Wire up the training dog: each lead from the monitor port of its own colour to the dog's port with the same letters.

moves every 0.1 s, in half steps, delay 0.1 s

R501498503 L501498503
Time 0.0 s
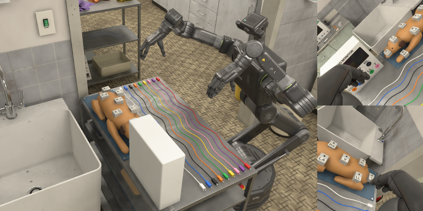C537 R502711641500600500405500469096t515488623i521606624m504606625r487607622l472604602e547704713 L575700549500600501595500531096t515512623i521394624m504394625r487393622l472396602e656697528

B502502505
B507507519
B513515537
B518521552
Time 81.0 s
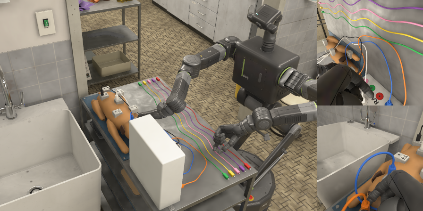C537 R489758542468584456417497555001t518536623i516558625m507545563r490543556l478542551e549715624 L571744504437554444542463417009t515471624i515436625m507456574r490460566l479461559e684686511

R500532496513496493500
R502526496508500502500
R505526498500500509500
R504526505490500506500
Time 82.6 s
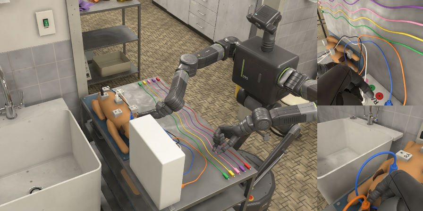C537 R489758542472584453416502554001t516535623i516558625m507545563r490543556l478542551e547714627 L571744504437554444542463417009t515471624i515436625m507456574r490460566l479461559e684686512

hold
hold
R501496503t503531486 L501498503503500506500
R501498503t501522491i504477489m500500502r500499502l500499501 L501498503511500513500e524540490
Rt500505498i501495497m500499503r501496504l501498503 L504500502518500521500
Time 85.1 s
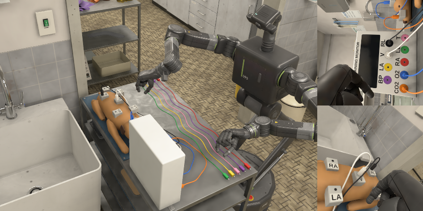C537 R489740607480597510403479511010t515529624i515564625m506544574r490540566l478539559e529696681 L577746503457549424587545480010t515471624i515436625m507456574r490460566l479461559e690717508

R493530601535484499500 L506506501508464486500
R494532599534484500500 L506508501508464486500
R494532599532482499500 L507510499506464485500
R494534602532482499500 L507510499505466482500
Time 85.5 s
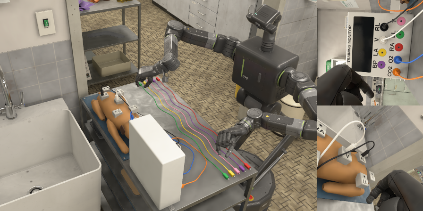C537 R487747628478593530402479494010t515529624i515564625m506544575r490540566l478539559e531698696 L579749503482556419593537505010t515471624i515436625m507456574r490460566l479461559e677717507

R495534600532482499500 L507512499505468478500
R495532600534484500500 L507514499504468477500
R495532600534484500500 L507516499503468474500
R494532599533482498500 L507518499503470474500
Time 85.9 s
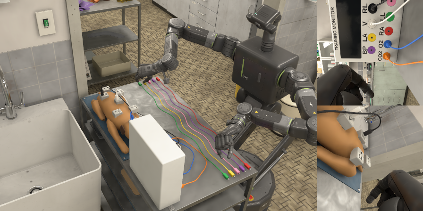C537 R486753649474583548404483477010t515529624i515564625m506544575r490540566l478539559e535701710 L581752503510559420593522528010t515471624i515436625m507456574r490460566l479461559e664716507

R495534600533482498500 L506520497503472474500
R495534600534482500500 L506524497504474472500
R497538594534484500500 L506532497502476471500
R497548569532482499500 L505556498501484482500e462518511
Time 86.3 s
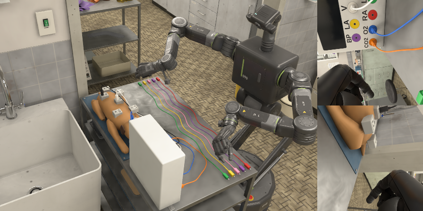C537 R484760670467570563408491462010t515529624i515564625m506544575r490540566l478539559e542706724 L583757502536556426589504546010t515471624i515436625m507456574r490460566l479461559e653718510

R499558540532484499500e503512506 L505580498e479530509
R501552514527486501500 L505576498
R502536501520490502500 L504550497500500500500
R501518498509494500500 L503522499
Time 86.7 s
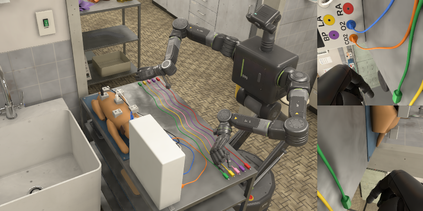C537 R483771678460557572413500451010t515529624i515564625m506544575r490540566l478539559e541709724 L584771502543554428586498550010t515471624i515436625m507456574r490460566l479461559e650723511

R502506501
R502498501500500500500
hold
hold
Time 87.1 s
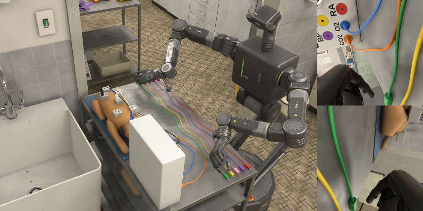C537 R483773678459555573413502450010t515529624i515564625m506544575r490540566l478539559e541709723 L584772502543554428586498550010t515471624i515436625m507456574r490460566l479461559e650724511

hold
hold
R505496496 L503500499
hold
hold
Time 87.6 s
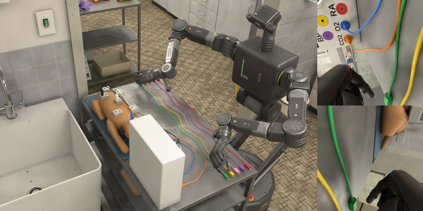C537 R483772678459555573413502450010t515529624i515564625m506544575r490540566l478539559e541709723 L584773502543554428586498550010t515471624i515436625m507456574r490460566l479461559e650724511

hold
R501504498 L501504498
R501510498 L501510498
R501518498 L501520498502502501500
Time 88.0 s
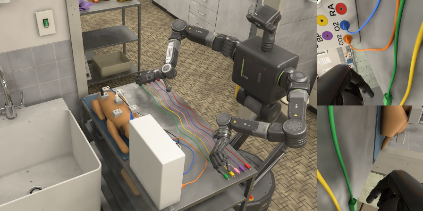C537 R483774677459555573413502450010t515529624i515564625m506544575r490540566l478539559e540709722 L584774502543554428586498550010t515471624i515436625m507456574r490460566l479461559e650725511

R500520500 L501522498
R500520500 L503522499
R500516500t500502500i500498500 L502518501t500497500i500502500
R501512498t500504500i500496500 L500514500t500495500i500504500
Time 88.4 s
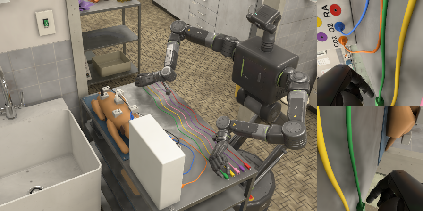C537 R483778677459555573413502450010t515529624i515564625m506544575r490540566l478539559e539710721 L584778502542555428587498550009t515470624i515436625m507456574r490460566l479461559e650727512

R501506498t500504500
Rt500504500i500496500 L501502498t500496500i501505500
Rt500504500i500496500 L503500499t500496500i501505500
Ri500496500 Lt500499500i500501500
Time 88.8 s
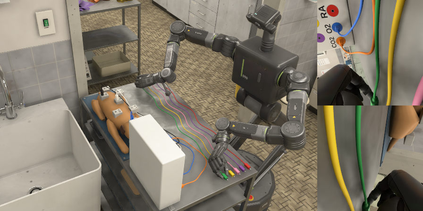C537 R482779677459555573413502450004t515533624i516560626m506544575r490540566l478539559e539710720 L583780502542555428587498550003t515466625i516440626m507456574r490460566l479461559e649728512

Rt501505498i501495498m500500499 Lt501487496i502512496m500500498r500500498l500500499
Rt502517494i503483493m500500497r500500498l501500498 Lt503475490i504523489m500500497r500500497l500500497
Rt504528487i506472486r500500497 Lt504468484i506531483m500500497l501500497
Rt504531486i506470485m500500497l501500497 Li505530484m500500497r500500497
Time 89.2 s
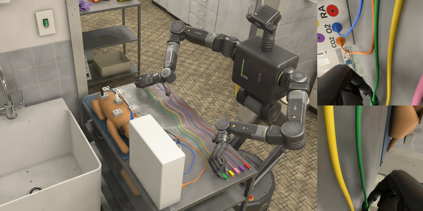C537 R482779677459555573413502450001t515535624i516558625m507544572r490540564l479539558e539710720 L583779502542555428587498550000t515464624i518442625m507456572r490460564l479461557e649728512

Rt504531486m500500497r500500497 Lt505469485i505531484m500500497r500500497l501499498
Rm500500497r500500497l501500498 Lm500500497l501500498
R503492499m500500497l500500498 L503492499i506531484m500500497r500500497l500500498
R502484501m500500497r500500497l500500498 L503480499m500500497l500500498
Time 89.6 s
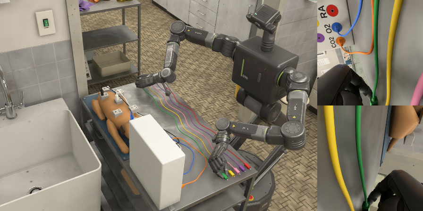C537 R482779677459555573413502450000t515535624i516558625m507544569r490540561l479539555e539710720 L583779502542555428587498549000t514464624i516442625m507456568r490460561l479460555e650728512

R502472501496502500500 L502466501499504497500
R502458501489504499500i506470484m500500497r500501497l500501498 L501452503498510495500m500500497r500499497l500499498e506468494
R499448497481506497500 L490446510497518489500
R494442490472510494500m500500497r500501498l500501498 L471450520497526485500
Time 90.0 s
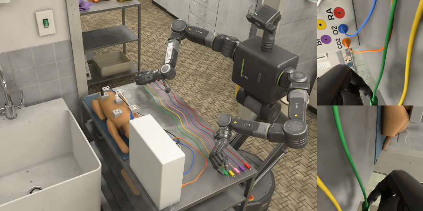C537 R482772677461560570412499452001t515535624i516558625m507544566r490541558l479540553e541709724 L582771502539552424590495544000t514464624i516442625m507456565r490459558l479460552e650722511

R486444481465514492500 L450462532496532482500t506469485m500499498r499499499l500499499
R477446467463514493500 L438470539494534481500
R474450461463514493500m500501498r499501499l500501499 L434476541494534481500
R471452457463514493500 L434478541494534481500r500499499e454476518
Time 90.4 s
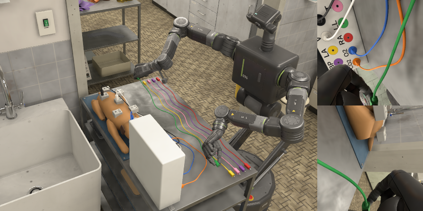C537 R478763671471578555408493462001t515535624i516558625m507544563r490541557l478541552e542706725 L570764510527545415596484522001t515464624i516442625m507455563r490458557l478459551e643718513

R471452457463514493500 L437476541495534484500e455474519
R472452455462512495500r500502499 L436476542495534484500
R473454458463512496500 L436478542496534482500
R472454455463514493500 L434476541494534481500
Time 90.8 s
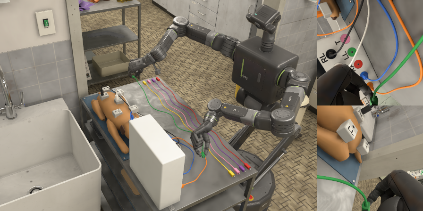C537 R472754661479591535404489473001t515535624i516558625m507545562r490543556l478542551e540704722 L555760518512539409596471500001t515464624i516442625m507455563r490458556l478459551e634713517

R472454455463514493500 L435476540494534481500
R471454457463514493500 L435478540494534481500
R471454457463512493500 L434480537496534482500e462478527
R471456457463512493500 L435484531495534484500e468476526
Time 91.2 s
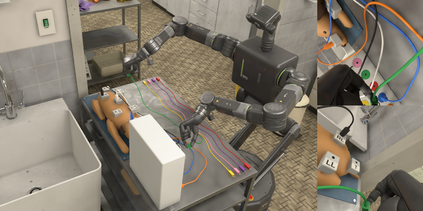C537 R466746651487598512402488486001t515535624i516558625m507545562r490543556l478542551e538701717 L541756526495535406588458479001t515464624i516442625m507455563r490458556l478459551e626709522

R473458458463514496500 L439494515495534484500
R473458458463514496500 L445508497494534481500
R474466456463514493500 L454522480494534481500
R477482455463514493500 L466528470496534482500
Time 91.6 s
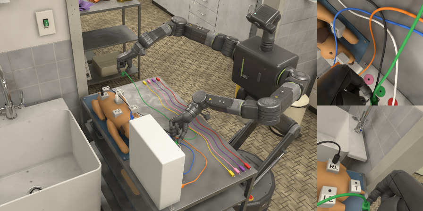C537 R460738641491599487400491498001t515535624i516558625m507545562r490543556l478542551e536700712 L528757527477533408575446462001t515464624i516442625m507455563r490458556l478459551e622708526

R484502459463514493500 L477530462496534482500t504468485r500499500
R491520466463512493500 L483530461496534482500
R497530473463512493500 L483532461494534481500
R497536480463514493500 L483532461494534481500
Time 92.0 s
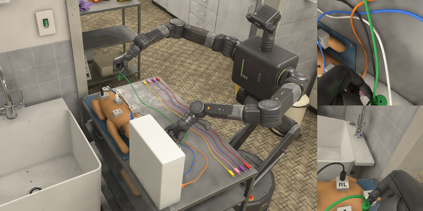C537 R457741633494592462400497509001t515535624i516558625m507545562r490543556l478542551e535703711 L522764519461534415556436448000t514464624i516442625m507455563r490457556l478458551e624709524

R500534484466512495500 L483528464495532484500
R500526487474510497500 L489520471496524486500
R503514490483506498500 L493510483498516492500
L499504493
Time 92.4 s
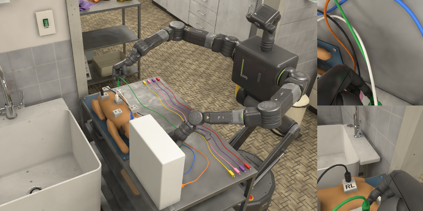C537 R456747630493584446401502516001t515535624i516558625m507545562r490543556l478542551e535707713 L519769514450536422540430441000t514464624i516441625m507455563r490457556l478458551e624711524

hold
hold
hold
R501498494 L499498497
R501500489 L495498493500498500500
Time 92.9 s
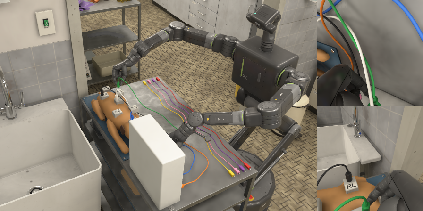C537 R456747630493583445401503517001t515535624i516558625m507545562r490543556l478542551e535707713 L519769514449537422539430441000t514464624i516441625m507455563r490457556l478458551e624711524

R501502482 L493498492
R500504479 L492498493500496500500
R501506482498502499500 L491498495
R502508492 L490498492500500500500
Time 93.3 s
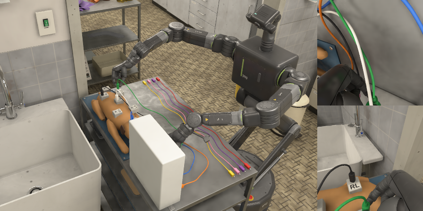C537 R456748626493583445401503516001t515535624i516558625m507545562r490543556l478542551e534708710 L517769512450537421540429442000t514464624i516441625m507455563r490457556l478458551e622712526

R503510499e499498497 L494494490502504496500
R503510499501500503500 L496494491504508493500
R504508497502500505500 L498494492
R505508498502500508500t506530486i506471485
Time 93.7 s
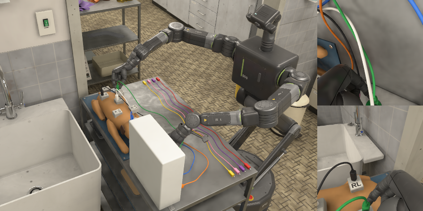C537 R456751626492583445402502517001t515536624i516558625m507545562r490543556l478542551e534708710 L516769512449540424536429439000t515464624i516442625m507455563r490457556l478458551e621712527

hold
hold
hold
hold
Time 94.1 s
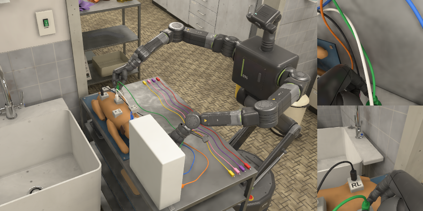C537 R456751626489583445402499517001t516536624i516558625m507545562r490543556l478542551e534708710 L516769512449540424536429439000t515464624i516442625m507455563r490457556l478458551e621712527

R501504498501500498500 L496496495499498502500
R501506498502500496500 L494498494497496505500e492494507
R504514497504500497500 L491498491498498504500
R505524496504498500500 L488496489
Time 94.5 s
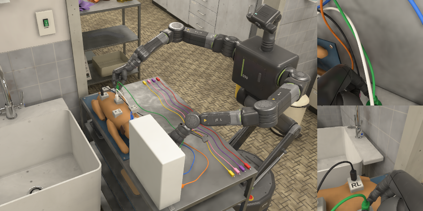C537 R456751626490583445402500517001t517536624i516558625m507545562r490543556l478542551e534708710 L515769512449538423538429440000t515464624i516442625m507455563r490457556l478458551e620711527

R505528496507498504500t502530486 L485496485501502498500
R505530496507500504500 L486496483502506496500
R504528493512500502500 L488496484499510502500
R503528490516500500500 L489498483497510505500
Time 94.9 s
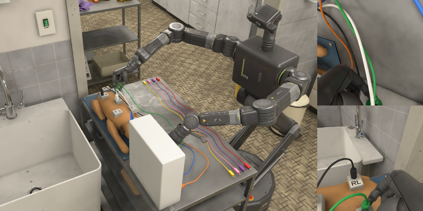C537 R456753626487584448402495517001t517536623i516558625m507545562r490543556l478542551e533708709 L514769511448540425535429438000t516464624i516441625m507455563r490457556l478458551e619712528

R504528493510500503500 L489496483501506498500
R506530497498500508500 L486492483506502489500
R504530500487498502500 L484492487506492489500
R499530502487498491500 L483494489502484496500
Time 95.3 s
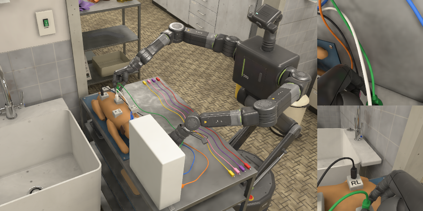C537 R456753626482584449402490517000t518538623i516560625m507545562r490543556l478542551e534709711 L514769511447543427530429436000t517463624i516441625m507455563r490457556l478458551e618713529

R496528498497500485500 L486496488496488507500
R496526495510502485500 L489500487493498512500
R498522495511500492500 L492500486495504509500
R500520496 L495498488
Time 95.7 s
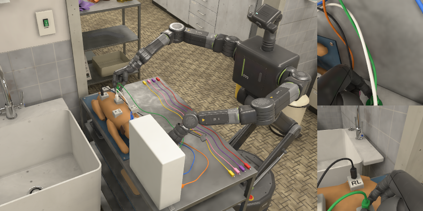C537 R456753626488584447402496517000t518537623i516559625m507545562r490543556l478542551e534709709 L514769511450540424536429439000t517463624i516441625m507455563r490457556l478459551e618712529

R499512497500500496500 L497498494498498504500
R498504499498500492500 L499500497497496505500
R498494499498500492500 L504500500497496505500
R498488499497500494500 L506498501498496504500e504486497
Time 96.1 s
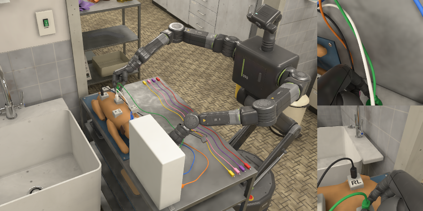C537 R456753626490584446401499517000t517537623i516559625m507545562r490543556l478542551e534709710 L514769511449538423538429440000t515464624i516441625m507455563r490457556l478459551e620712528

Le500490500
R501494498 L501498498
hold
R503496499500500500500t503530485
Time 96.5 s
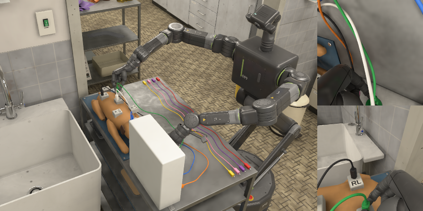C537 R456753626492583445401502517001t517536624i516559625m507545562r490543556l478542551e534709710 L514769511450537422539429441000t515464624i516441625m507455563r490457556l478458551e620710528

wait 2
Rt501516494i503484494 Lt504471487i506529486m500500501
Rt500499500i500499500 Lt502486495i503515494m500500502r500502504l500500502
Ri500501500 Lt501503499i500498499m499500506r500504506l501503505
Rt500499500i500501500 L503496499t500510500i499492500m499501506r500502505l500502505
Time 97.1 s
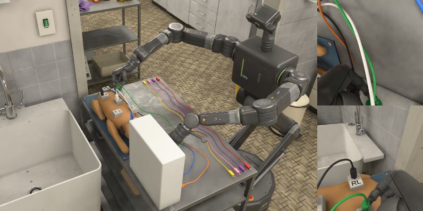C537 R456752626492583445401502517004t517534624i516560626m507545562r490543556l478542551e534708710 L514769511450537422539429441002t515465624i516441625m507455565r490459559l478459553e620710528

R502496501t500499500i500502500 L504496500t500511500i499491500r500501504l500501503
R503492504t500498500i499502500 L507496504t500509501i499492501m500500503r500500504l500500502
R505486507t499492500i499507500m500499504r500498503l500500502 L510494510t500503501i500497501m500500502r500500505
R505478512t499492500i500505500r500499503l500499503 L514488519502498501500m500500502r500500505l501500502
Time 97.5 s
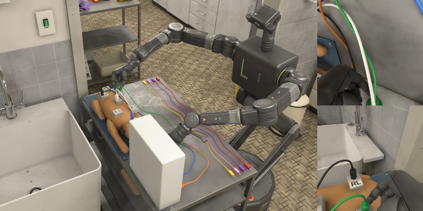C537 R456751626492583445401502517008t516531624i515564626m507545563r490543556l478542551e534708711 L515769512450537422539429441017t515475624i515431626m506456571r490460564l478461557e620710527

R507468517508498502500t499495500m500499507r500498506l501498506e503484506 L520482529502494505500t500498500i500502500m500500502r500499504
R507460524517496502500i500501500m500500504r500499503e504474505 L526476539502486508500t500499500m500500502r500500501l500500502
R511456529525492505500m500498505l500500503 L530464549502476513500m500500502r500500499
R516454534532488504500m499499504r500500502l500500502 L533450552505470516500m500500502l500500501
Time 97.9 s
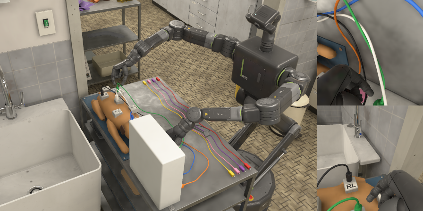C537 R457744631492588454401498514014t515526624i515567626m507544569r490541561l478540557e535704712 L520764519456536418548432445014t515474625i515432626m506456573r490460567l478461559e622706526

R525462541538488505500 L535446553506468519500
R534468546538488505500t500502501i500497500m500501503r500499504l501499502 L539444549506466519500t500497500i500503500m500500501
R540476552537488507500t500503500i500495499m500501502 L553454536505466521500t500493498i500508498r500500499
R543482555537488507500t501514497i502485496m500501499r500500501l501500499 L567468519505466521500t500498500i500502500e517484489
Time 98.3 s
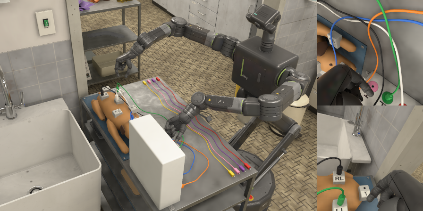C537 R462739641492597477400492504012t515528624i515565626m506543573r490540565l479539559e538701716 L529754529471534411568442456010t515471624i515436625m506456574r490460566l479461560e624702525

R544492554538488505500t500503499i500496499m500500501r500500501l500500501 L576488494506466519500e526490482
R545504552538486505500t499498501i499503501m500500501 L580504478506466519500e530504478
R543518551538486505500l500500501 L581514469506466519500
R541526550537488504500 L579516468506466519500
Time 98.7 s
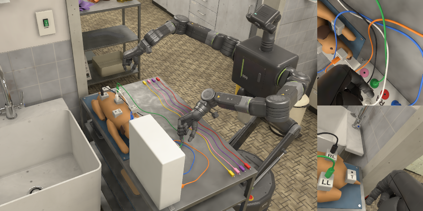C537 R471739653488599503401489492008t515530624i515563625m506543574r490540566l479539560e541701723 L545753526488534407584454472011t515472624i516435626m506456574r490460566l479461560e631702520

R539536549537488504500t500499500 L577516467506464519500
R539540546537488507500i500501500 L576514469504464518500
R539544546537488507500 L577514467504466518500
R539542546538488505500 L579514468506466519500e538516480
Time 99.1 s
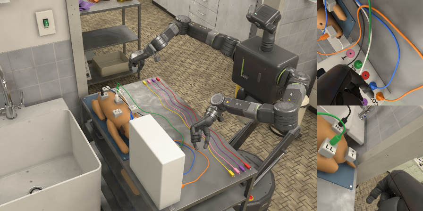C537 R478748664483595527403488481010t515529624i515564625m506543574r490540566l479539560e544704728 L561757519506537407594467493011t515472625i516435626m506456574r490460566l479461560e639706515

R537542545538488505500 L577514467506466519500e540514481
R540544544538488505500 L580514466504466518500e542516482
R539544546538488505500 L578514465504466518500e546520482
R539544546538488505500 L577516467506466519500e548520483
